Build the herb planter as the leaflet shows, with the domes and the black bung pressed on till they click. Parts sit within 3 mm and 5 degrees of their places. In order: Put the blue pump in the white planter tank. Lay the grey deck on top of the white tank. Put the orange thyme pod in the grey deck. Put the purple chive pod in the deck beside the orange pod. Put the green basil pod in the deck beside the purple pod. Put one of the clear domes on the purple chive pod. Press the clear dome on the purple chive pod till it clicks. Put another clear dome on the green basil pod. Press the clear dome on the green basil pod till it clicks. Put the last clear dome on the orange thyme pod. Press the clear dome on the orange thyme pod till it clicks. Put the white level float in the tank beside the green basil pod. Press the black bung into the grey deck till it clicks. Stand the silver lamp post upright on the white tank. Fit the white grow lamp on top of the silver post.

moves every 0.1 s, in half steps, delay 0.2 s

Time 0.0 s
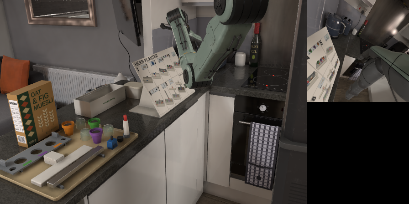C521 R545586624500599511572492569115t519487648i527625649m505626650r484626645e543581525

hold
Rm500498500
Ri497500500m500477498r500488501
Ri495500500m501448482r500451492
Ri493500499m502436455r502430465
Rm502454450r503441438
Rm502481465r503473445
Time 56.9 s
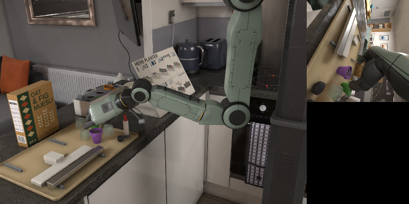C521 R442624513461564566414500449046t520511649i519601650m508552590r487548580e571606491

R494530513
R495528511
R495522511
R496514507
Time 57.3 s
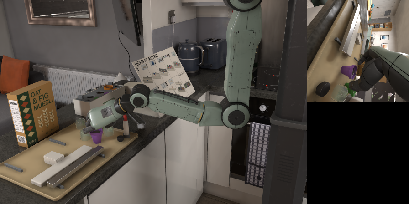C521 R440631515461564566414500449046t520511649i519601650m508552590r487548580e571606491

hold
R500500500
hold
hold
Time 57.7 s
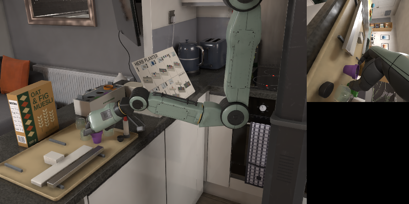C521 R439634517461564566414500449046t520511649i519601650m508552590r487548580e571606491

Rt499504500i500496500
Rt500506500i501495500
Rt500506500i501495500
Rt500505500i500495500
Rt500504500i500495500
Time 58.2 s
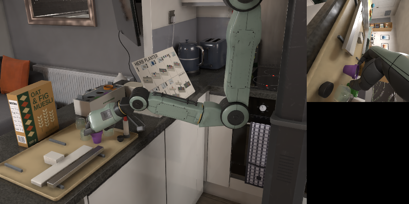C521 R439633517461564566414500449040t520515649i519597650m508552590r487548580e571606491

Rt500504500i500495500
Rt500503500i500495500
Rt500503500i500495500
Rt500501500i500499500
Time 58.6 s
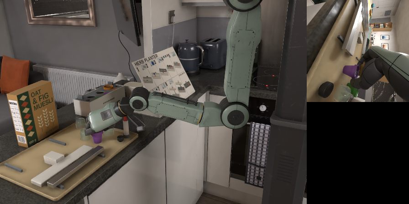C521 R439633517461564566414500449033t520520649i520591650m508552590r487548580e571606491

Rt500505499i500496499m500500498r500500499
Rt501509499i501493499m500499496r500500496
Rt500510499i501491499
Rt500510499i501490499m500500496r500500496
Ri501489499m500500496r500500497
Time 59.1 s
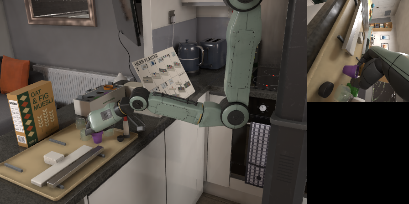C521 R439633517461564566414500449030t520522648i519590650m508552587r487548577e571606491

R500494500t501510499m500500496r500500497
R500484500m500500496r500501497
R501470504
R500456513500504500500m500500496r500501497
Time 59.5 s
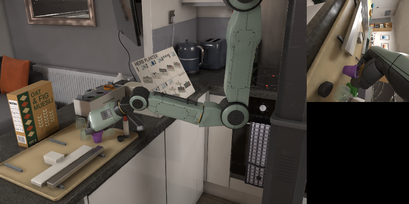C521 R439632517461564566414500449030t519522649i519589650m508552582r487548573e571606491

R499446531500506500500
R498440556500508500500m500501497r500501497
R496446576500510500500
R494452588500512500500
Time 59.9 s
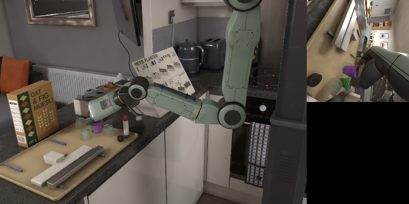C521 R440622522463564567413500451030t520522649i519589650m508552578r487550570e568606491

R491460593500514500500m500501499r500501499
R488468595500514500500
R486472596502514501500
R486476596502516501500
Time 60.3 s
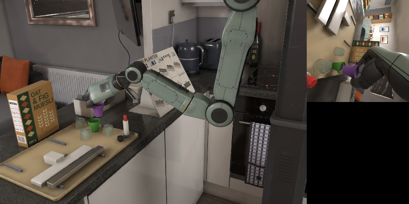C521 R438612542469565570409500460031t520522649i519589650m508554576r486551568e560605494

R483482597500518500500
R481488599500518500500
R481492597502518501500
R481494597502518501500
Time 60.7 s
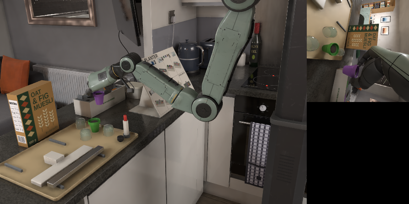C521 R435608564478565573404500471031t520522649i519589650m508554576r486551568e549603501

R479494598500518500500
R479498598500516500500
R479502598502516501500
R479504598502516501500
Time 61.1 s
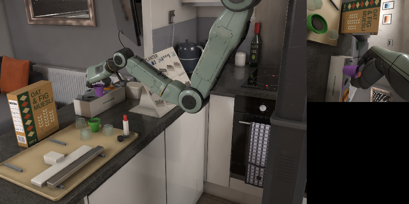C521 R431606586488565575401500485031t520522649i519589650m508554576r486551568e538598510

R481506592500514500500
R482506587500512500500
R486508569502510501500
R489514543501506502500
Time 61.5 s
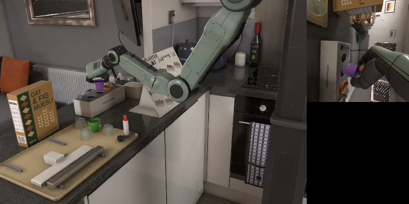C521 R427607608497565576400500496031t520522649i519589650m508554576r486551568e528591520

R494516519
R498512506502502501500
R501508498
hold
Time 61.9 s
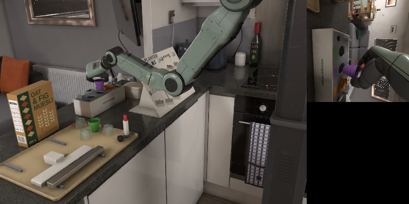C521 R426610617500565576400500501031t520522649i519589650m508554576r486551568e524587526

hold
hold
R496508499
R492516498499498498500
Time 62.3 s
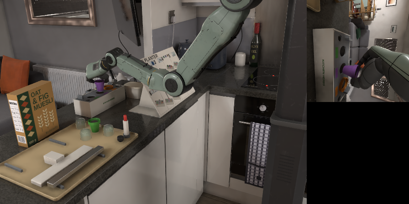C521 R426611617501564577400500501031t520522649i519589650m508554576r486551568e524587526

R494516498
R498512499
R500512500
R502512501
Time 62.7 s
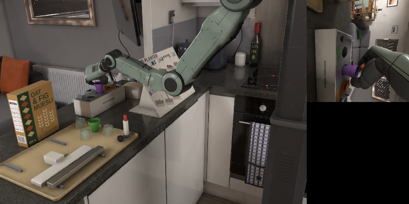C521 R425614617501565576400501500031t520522649i519589650m508554576r486551568e523587526

R502516499
R501522498
R498528499
R500530500
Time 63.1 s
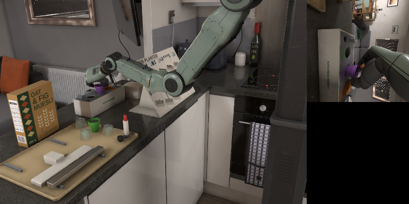C521 R425617616501565576400501500031t520522649i519589650m508554576r486551568e523587526

R500524500
R500514500
R500506500
R500504500
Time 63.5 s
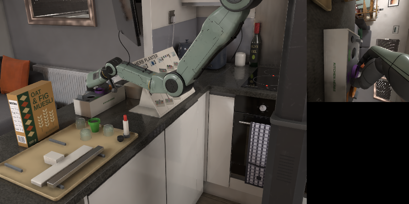C521 R425623617501565576400501500031t520522649i519589650m508554576r486551568e524587525

hold
hold
R500502500t500505499i501495499
Rt501500500i501500500
Rt500499500i500501500
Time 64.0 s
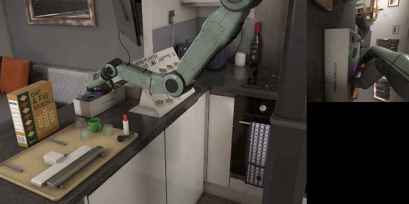C521 R425624617501565576400501500031t519522649i519589650m508554576r486551568e524587525

hold
Rt500499500i500501500
Ri500501500
Rt500495500i500506500m500500501r500500501
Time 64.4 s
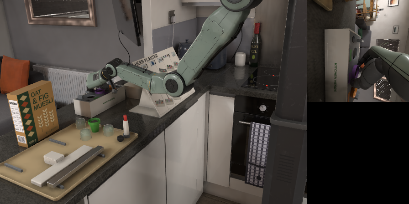C521 R425624617501565576400501500033t519520649i519590650m508554576r486551568e524587525

Rt501491500i501510500m500499506r500498506
Rt501488500i501513500m500498509r500499506
Rt501493500i501511500m500498509r500499507
Rm500500507r500499506
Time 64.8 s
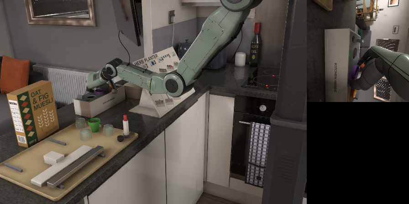C521 R425624617501565576400501500042t519514649i519597650m508553580r487550571e524587525

Rt500502500i500501500m500501505r500498506
Rt500505500i500497500r500499503
Rt501509500i501492500m500500499r500500499
Rt501511500i501488500m500500496r500500496
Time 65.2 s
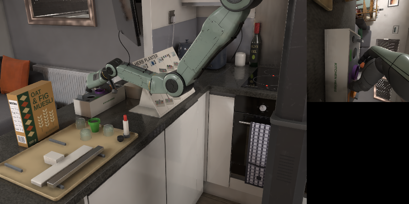C521 R425624617501565576400501500050t519510649i519605650m508552589r487548579e524587525

Rt501510500i501489500
R501496498t501504500i501493500m500500496r500500496
R500488494t501505500i501495500m500500496r500500497
R498474485t500496500i500503500m500500505r500500505
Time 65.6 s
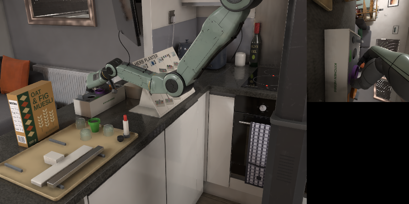C521 R425624616501565576400501500036t519519649i519595650m508553586r487548576e524587525

R501458477t499492500i499507500
R501456463t499490500i499509500
R504468445501496502500t500494500
R508484425503492505500i500502500
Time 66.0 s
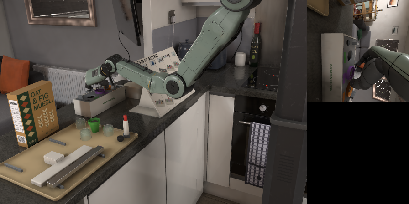C521 R425617612501565576400501500040t519516649i520597650m508552589r487548579e524588524

R511496409505488506500
R512502403503486503500
R513504402502484501500
R515506402502484501500
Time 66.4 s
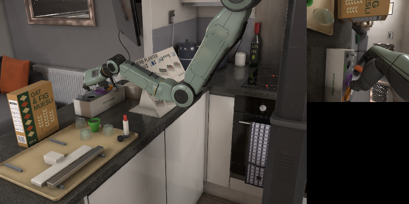C521 R426614595493563577400497493046t520512649i519601650m508553590r487548580e531595515

R517510401500484500500
R517514401499484498500
R515516402499484498500
R514518404499484498500
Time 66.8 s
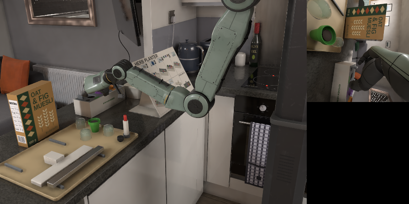C521 R429615575484562577402497482046t520512649i519601650m508553590r487548580e542601505

R515522402499486498500
R513522408499488498500
R513520416499490498500
R509518434499492498500
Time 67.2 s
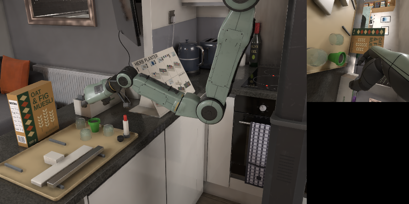C521 R432619551476563574405499470046t520512649i519601650m508553590r487548580e552604497

R503514455499494498500
R501512475
R500510494498498499500
R499508502
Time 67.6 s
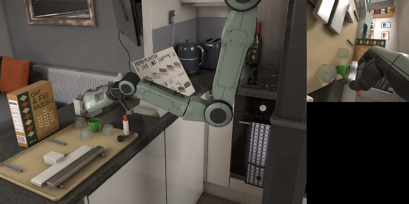C521 R434623538473564572406500465046t520512649i519601650m508553590r487548580e558605493

hold
hold
hold
R497504503
R496512507
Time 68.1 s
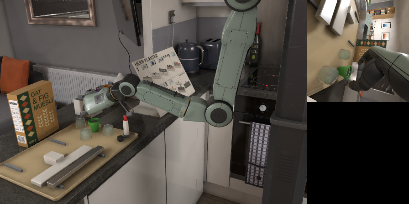C521 R434624537472564572407500464046t520512649i519601650m508553590r487548580e558605493

R495522511
R493528515
R495532517
R495530515
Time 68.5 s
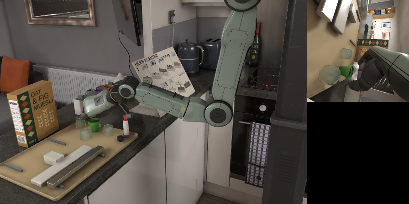C521 R433628539473564572407500464046t520512649i519601650m508553590r487548580e558605494

R495520511
R496512507
R499506502
hold
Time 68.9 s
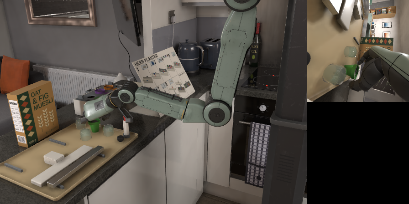C521 R432633542473564572407500464046t520512649i519601650m508553590r487548580e557605494

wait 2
Rt500502500i500498500
Rt500505500i500495500
Rt500505500i500495500
Rt500505500i500495500
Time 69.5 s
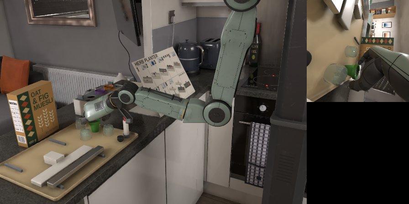C521 R432634542472564572407500464045t520512649i519600650m508553590r487548580e557605494

Rt500504500i500495500
Rt500504500i500495500
Rt500504500i500495500
Rt500504500i500495500
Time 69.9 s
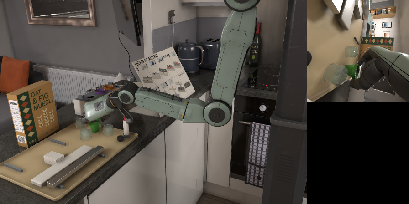C521 R432634542472564572407500464036t520518649i519594650m508553590r487548580e557605494

Rt500501500i500498500
Rt501504499i501495499m500500498r500500498
Rt501508499i501492499m500499496r500500496
Rt500510499i501491499
Rt500511499i501490499m500500496r500500496
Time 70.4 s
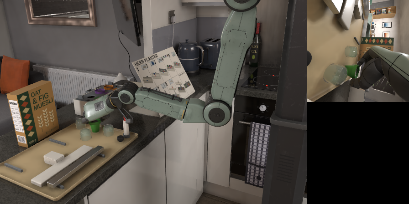C521 R432634542472564572407500464032t520520649i520590650m508553589r487548579e557605494

Ri501489498m500500496r500500497
R499498502m500500496r500500497
R499490502t501511498m500500496r500501497
R499482502
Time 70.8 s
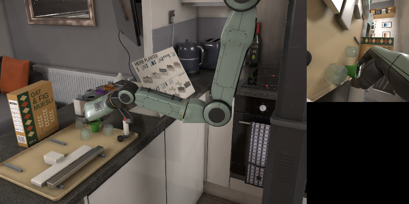C521 R432634542472564572407500464031t519521649i519589650m508552583r487548574e557605494

R498472512500506500500m500500496r500501497
R496460526500512500500
R491452545500518500500t501511499m500501497r500501497
R488446561500524500500
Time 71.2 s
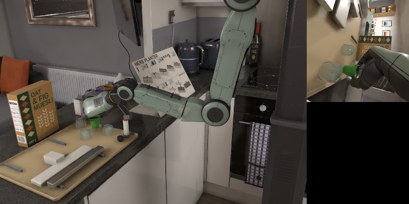C521 R431629544475564572406500467031t519521648i519589650m508552578r487550570e556605495

R487442571498530499500
R483442576500532500500m500501499r500502499
R480448582501532498500
R475458582501532498500
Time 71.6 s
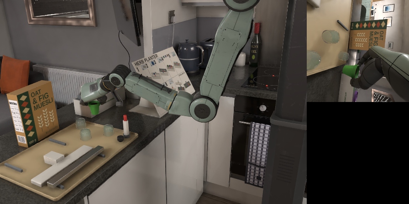C521 R429616559489565575401500486031t519521649i519588650m508553576r487550568e546602498

R470468587500534500500
R467478588500532500500
R465488590502530501500
R465498590502526501500
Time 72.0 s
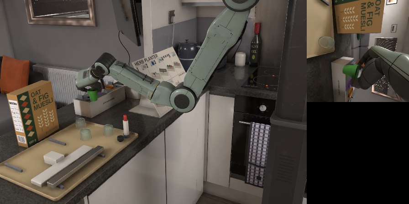C521 R425608578509565575401500512032t519521649i519588650m508554576r487552567e529595506

R467504582500522500500
R471510569500518500500
R479514544502510501500
R489516522501504502500
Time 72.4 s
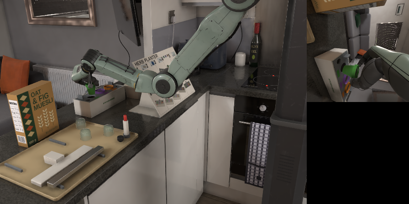C521 R419607595523565572404501530032t520521649i519588650m508554576r487552567e513584515

R496514507
R499510502
hold
hold
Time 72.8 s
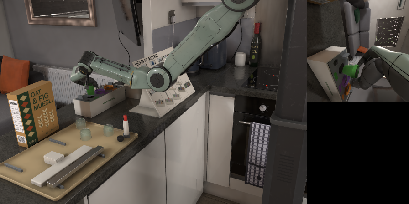C521 R416611602527565571406500535032t520521649i519588650m508554576r487552567e508579519

hold
hold
R498508499499500498500
R496516501499500496500
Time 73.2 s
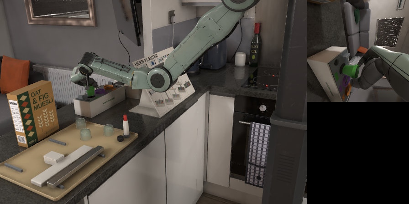C521 R416611602526565572406500535032t520521649i519588650m508554576r487552567e508579519

R496514501
R500512500
R502510501
R502512499
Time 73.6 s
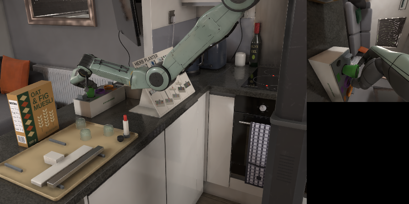C521 R415614602528564571406502535032t520521649i519588650m508554576r487552567e507578519

R500518500
R498522499
R500528500
R500532500
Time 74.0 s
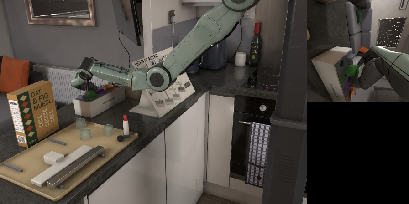C521 R415617602528564571406502535032t520521649i519588650m508554576r487552567e507578519

R500524500
R500512500
R501508498
hold
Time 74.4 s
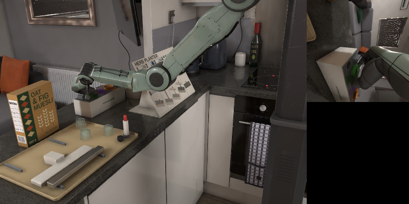C521 R415623602528564571406502535032t520521649i519588650m508554576r487552567e507578519

R500502500
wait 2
Rt500508499i501493499
Rt500503500i500498500
Rt500499500i500501500
